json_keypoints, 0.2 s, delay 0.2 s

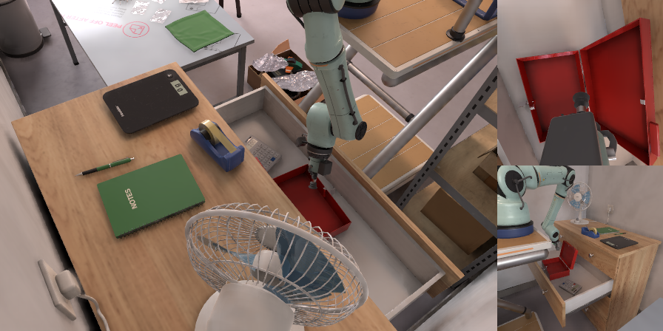R 610 282 201, 33 41 -85, 94 -4 35, 40. Camera 1136 644 1127, -36 -46 -81, -83 56 6
{"arm": {"points": [569.5, 232.6, 302.3, 581.4, 283.3, 190.1, 637.6, 280.9, 211.1]}}

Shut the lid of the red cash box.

{"arm": {"points": [635.6, 241.2, 344.4, 657.2, 289.0, 232.4, 711.4, 286.8, 258.0]}}
